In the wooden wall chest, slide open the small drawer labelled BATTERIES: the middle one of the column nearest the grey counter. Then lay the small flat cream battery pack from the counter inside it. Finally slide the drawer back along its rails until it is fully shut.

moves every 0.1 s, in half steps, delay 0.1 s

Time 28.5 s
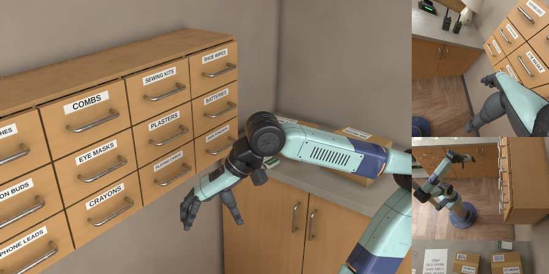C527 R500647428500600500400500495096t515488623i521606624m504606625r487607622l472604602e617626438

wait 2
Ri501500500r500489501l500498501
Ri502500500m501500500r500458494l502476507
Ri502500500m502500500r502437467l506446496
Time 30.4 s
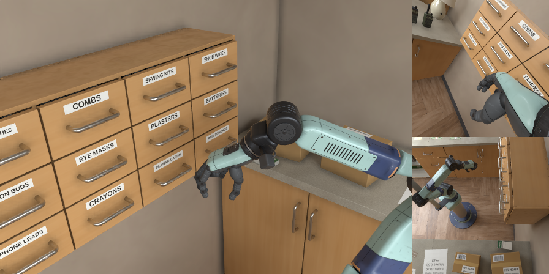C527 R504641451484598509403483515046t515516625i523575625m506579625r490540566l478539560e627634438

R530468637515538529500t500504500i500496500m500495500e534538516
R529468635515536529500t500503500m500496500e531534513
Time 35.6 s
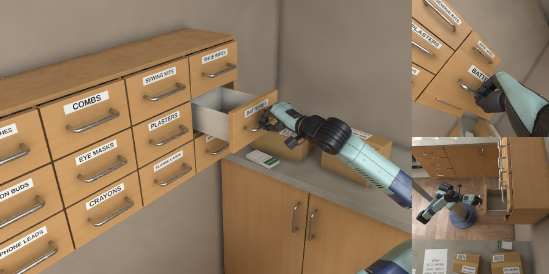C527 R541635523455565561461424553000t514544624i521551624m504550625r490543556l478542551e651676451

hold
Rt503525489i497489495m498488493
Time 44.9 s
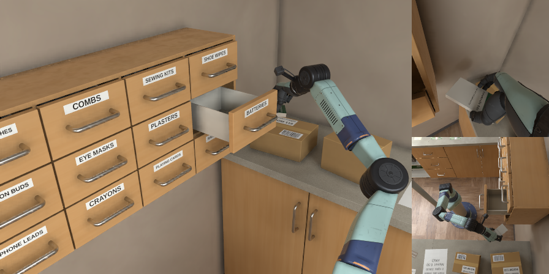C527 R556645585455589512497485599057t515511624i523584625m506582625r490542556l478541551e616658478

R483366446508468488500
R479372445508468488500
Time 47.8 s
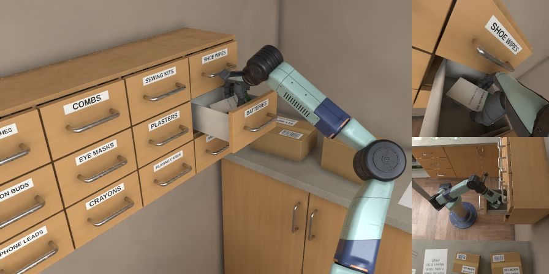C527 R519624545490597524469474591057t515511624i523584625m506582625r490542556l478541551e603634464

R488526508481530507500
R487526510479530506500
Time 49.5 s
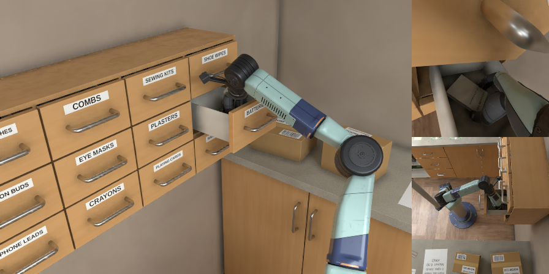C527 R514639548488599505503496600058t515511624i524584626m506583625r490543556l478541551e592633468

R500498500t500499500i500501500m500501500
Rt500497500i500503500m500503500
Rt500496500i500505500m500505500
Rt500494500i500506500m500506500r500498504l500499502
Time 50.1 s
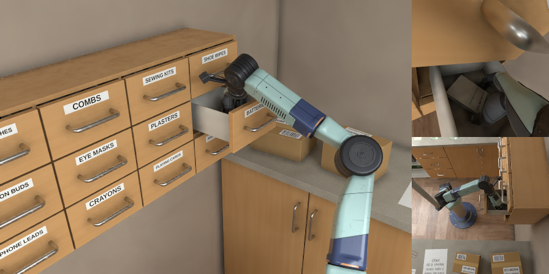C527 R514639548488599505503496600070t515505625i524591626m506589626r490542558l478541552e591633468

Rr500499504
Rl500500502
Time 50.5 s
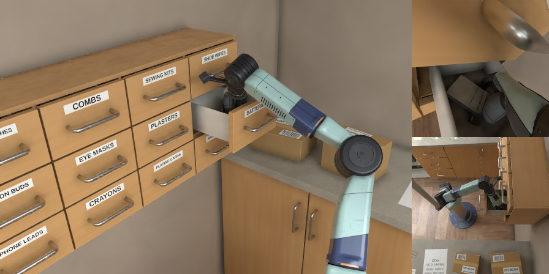C527 R514639548488599505503496600071t515504624i524590626m506590626r490540562l478540556e591633468

R504460498502494501500t500506500i500495500m500494500r500500503l501499503
R511448493506482500500t500512500i500489500m500488500
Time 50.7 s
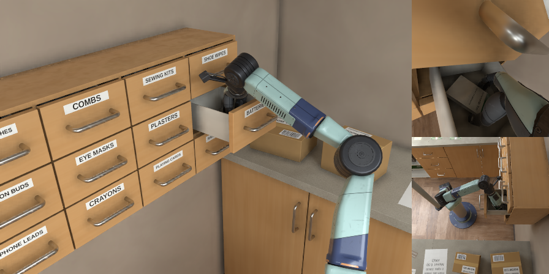C527 R514637548488599505503496600071t515504624i524590626m506590626r490540564l478540557e591633468

R519446490510468501500i500489500
R525454487511456499500t500504500i500498500m500498499
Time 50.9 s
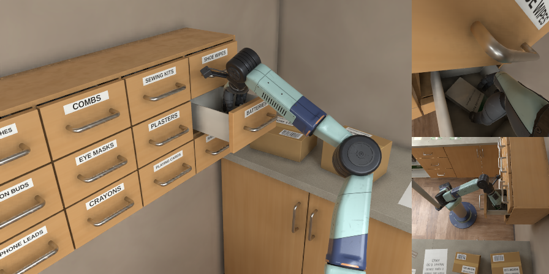C527 R515633548488599505499494600055t515512625i524582626m506581626r490540565l479539559e591633468

R523462488514450499500t500502500i500497500m500498500
R522468490514448499500t500503500i500497500m500496500
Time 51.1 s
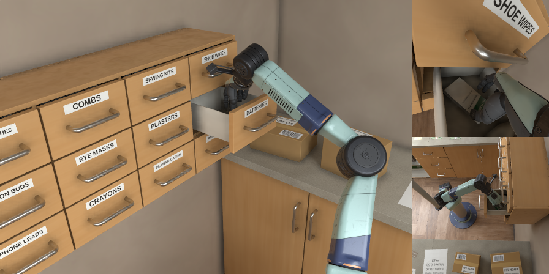C527 R517630547487599507487491599051t515514625i524580626m506580625r490540566l479539560e593633467

R519470493516448500500t500511499i499492499m500492499r500500498l500501498
R521468494516450500500t500503500i500498500m500498500r499500500l500501500
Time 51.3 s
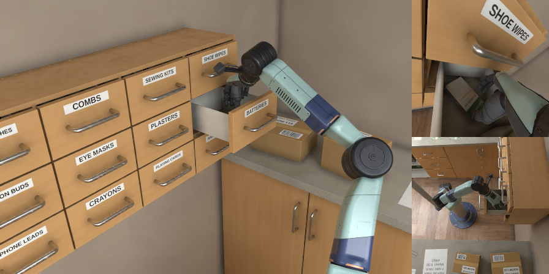C527 R518627546487599509474488596046t515516625i524577626m506577625r490540566l479539560e597634467

R522464493517450502500t500498500i500501500m501502500r500500501
R526452488517452504500l500500501
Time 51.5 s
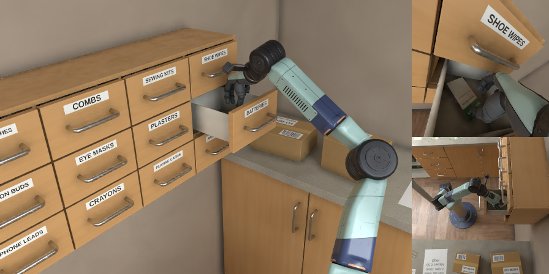C527 R520625546485598511461484591039t515520624i524575625m506575625r490540565l479540559e600636468

R530442483519454506500m500502500e531526513
R531436479519460508500
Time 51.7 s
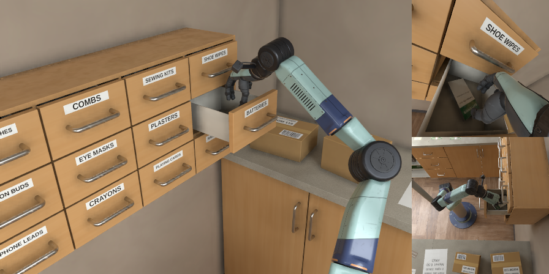C527 R522621545483598514450479584045t515517624i524577625m507577625r490540566l478540559e603638469

R529438478519468508500
R523456483515480507500
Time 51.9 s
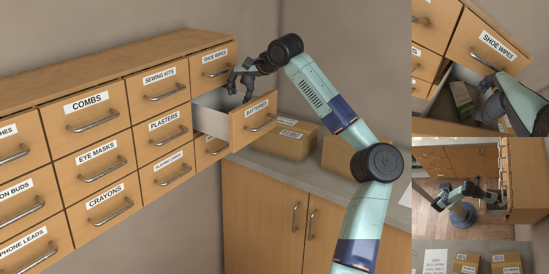C527 R524616543479596517442474577046t515516624i524577625m506577625r490540566l478540560e605639469

R512474489
hold
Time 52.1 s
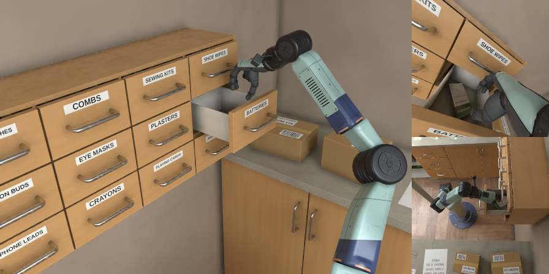C527 R525613542476595520438470572046t515516624i524577625m506577625r490540566l478540560e607640469

hold
hold
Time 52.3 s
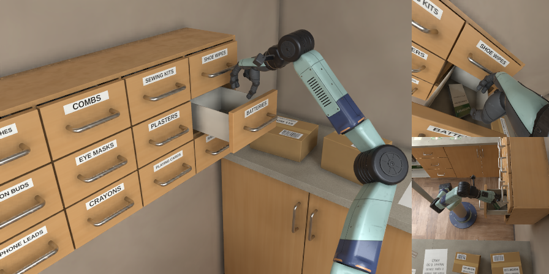C527 R526612542476595520438469572046t515516624i524577625m506577625r490540566l478540560e607640469

hold
R508486491506496502500
R517472480510490506500
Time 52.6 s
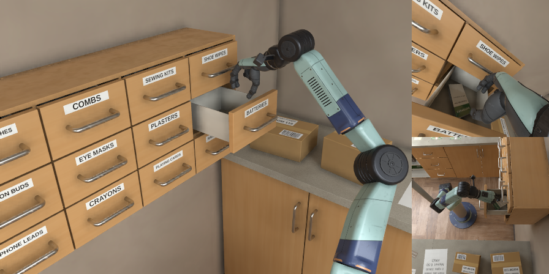C527 R526612542475595520438469572046t515516624i524577625m506577625r490540566l478540560e607641469

R530466468519486511500
R538470459524486515500t500494500i500506500m500506500
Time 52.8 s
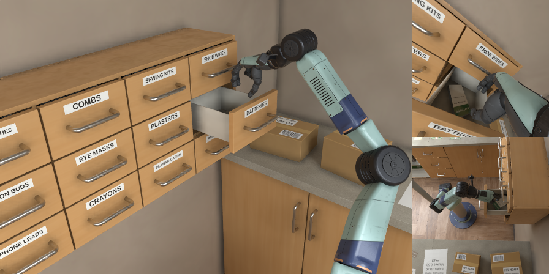C527 R527610540474594523436465569046t515516624i524577625m506577625r490540566l478540560e608641469

R550486448527488521500t500489500i500511500m500511500
R556504437529490525500i500510500e617574474
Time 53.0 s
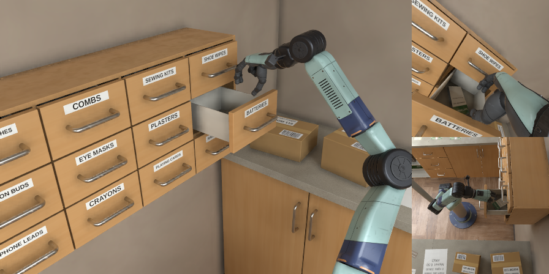C527 R530607538469591527435459564052t515513624i524580625m506581625r490540566l478540560e613642467

R565530430531492529500e636604467
R568554424534496531500e643630459
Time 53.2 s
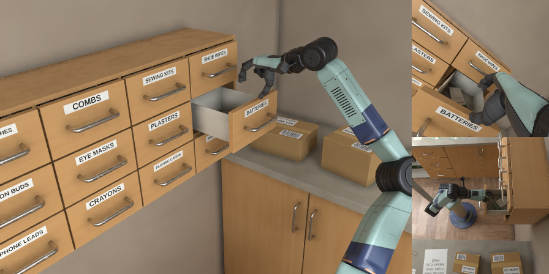C527 R534607533462586533437450559066t515507624i524587625m506587625r490540566l478540560e621647465

R567574425534498534500
R559590432531498534500
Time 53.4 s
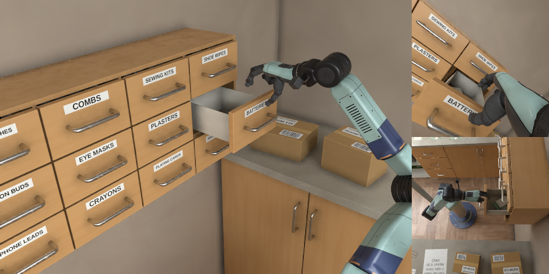C527 R539611528455580540441440553068t515506624i524588625m506588625r490540566l478540560e632655463

R541598446526498531500e603638441
R523598464522498524500e578616446
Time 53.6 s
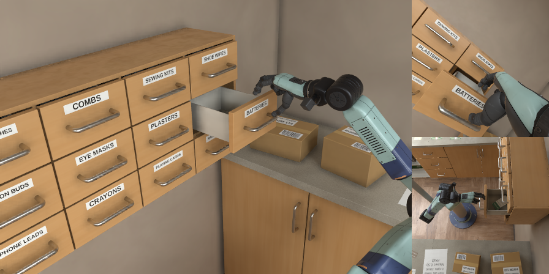C527 R543618523448571547447430548068t515505624i524588625m506588625r490540566l478540560e642667459

R503576484514498517500e549574458
R486552504509498511500e523530473
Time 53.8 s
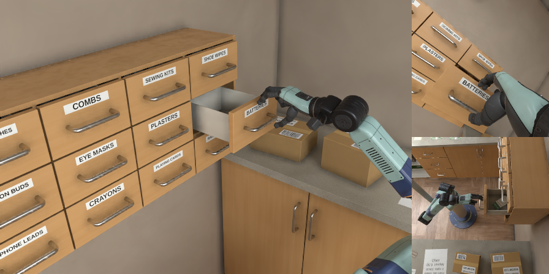C527 R545625521444565551451424543068t515505624i524588625m506588625r490540566l478540560e650677454

R468528525e503486487
R451514542e487452497
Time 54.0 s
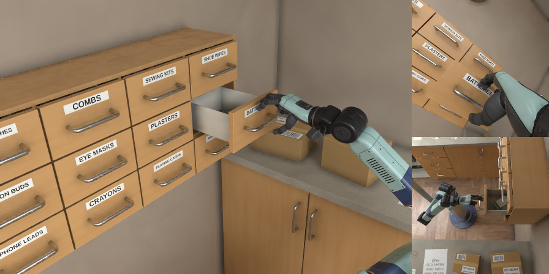C527 R544628521441562552454421541068t515505624i524588625m506588625r490540566l478540560e652681452

R431506559e467436520
R414504576e451434542
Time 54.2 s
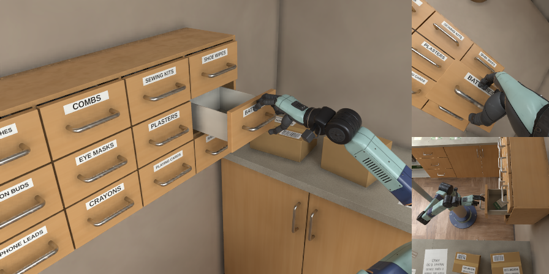C527 R540629524441561552454421540067t515505624i524587625m506588625r490540566l478540560e652679451

R402502587i500502500e437436562
R399502590e427442569
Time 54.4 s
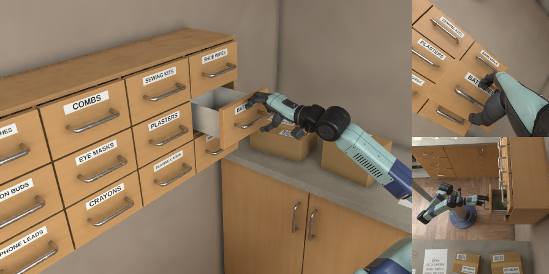C527 R534629530441561552454421540067t515505624i523587625m506588625r490540566l478540560e649674453

R403502586e426450568
R412502578500502500500i501503500e431460562
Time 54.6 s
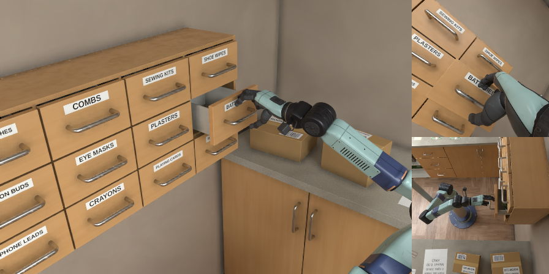C527 R526629536441562552454421541067t515505624i523587625m506588625r490540566l478540560e644669458

R431500562
R448500545i501503500
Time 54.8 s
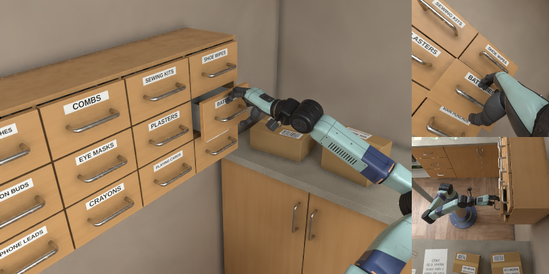C527 R520630542441562552454421541068t515505624i523587625m506588625r490540566l478540560e639666463

R464500533i501503500
R473500522
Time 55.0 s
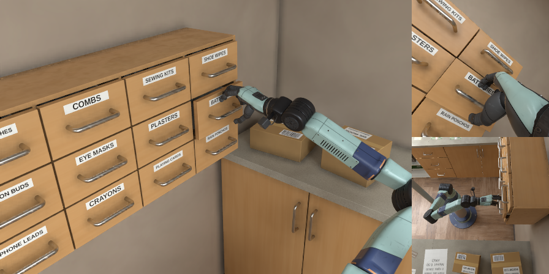C527 R516629546441561552454421541067t515505624i524587625m506588625r490540566l478540560e635664466

R480500517i501504500
R484500513i501504500
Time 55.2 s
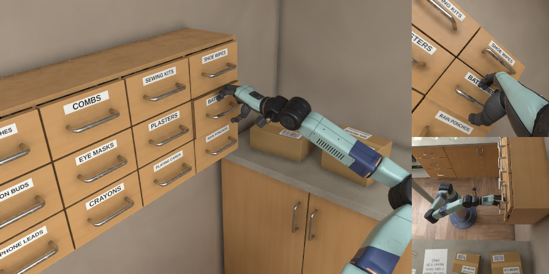C527 R514630547441561552454421541067t515505624i524587625m506588625r490540566l478540560e633663468

R488500511i501505500
R489500509
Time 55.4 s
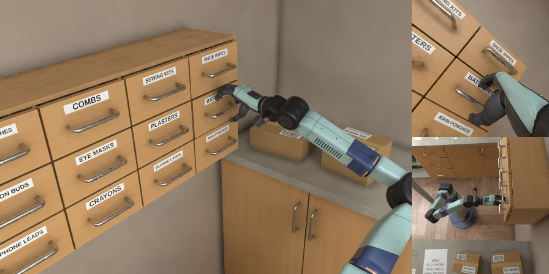C527 R513630548441561552454421541067t515505624i524587626m506588625r490540566l478540560e632663469

R491500508
R491502508i501506499
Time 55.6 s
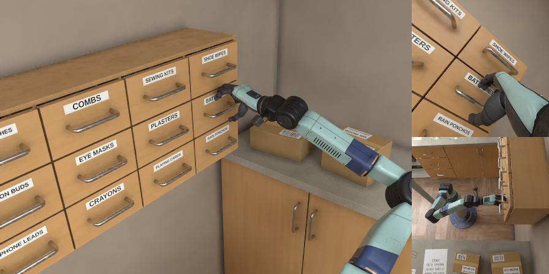C527 R512629549441561553455421541066t515505624i524586626m506587625r490540566l478540560e631663469

Ri501508499
Ri501509499
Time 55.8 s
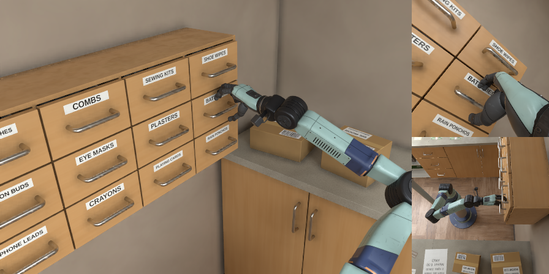C527 R512629549441561553455420540065t515505624i524584625m506586625r490540566l478540560e631663469

Ri501511500m501504501
hold
Ri501512499m501505501
Ri501513499m500505501
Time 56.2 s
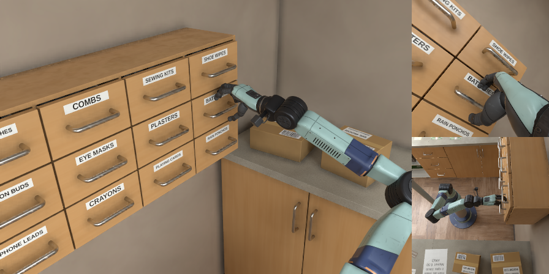C527 R512629549440560553455420540065t515505624i524584625m506586625r490540566l478540560e631662469

R496504502t500496500i501518498m500510501
R517502483t500489500i501527496m501520500
R545498460i501530496m501522500
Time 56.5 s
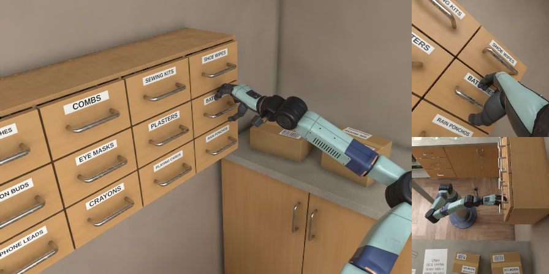C527 R512629549441560553455420540068t515503624i524585625m506587625r490540566l478540560e631662469

R574492432i501529494m501521499e561526450
R593490416i500510497m500507499
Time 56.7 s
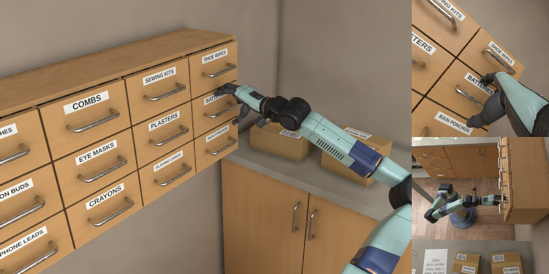C527 R515629546441561553455421541096t515495624i525609622m507605625r490540566l478540560e633663468

R593490416i499490503m499495500
R578492430i499486505m499491501
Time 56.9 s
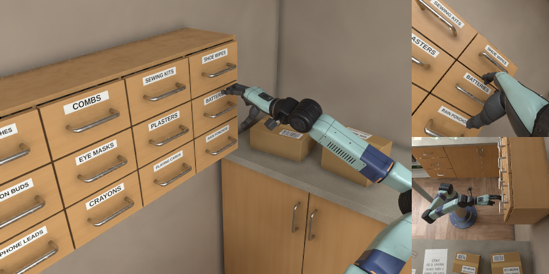C527 R522628540441561553455421541096t515494624i524614621m507608625r490540566l478540560e638665463

R550496454i500489503
R528498474
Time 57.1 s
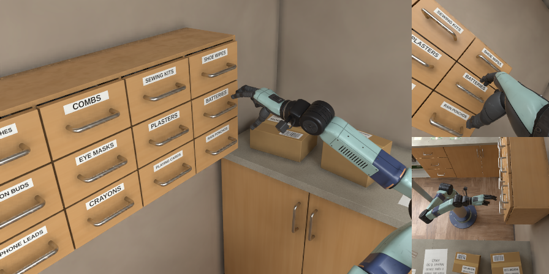C527 R528628534441561553455421541093t515494624i524603624m506601625r490540566l478540560e643668458

Ri500498501m500499500
hold
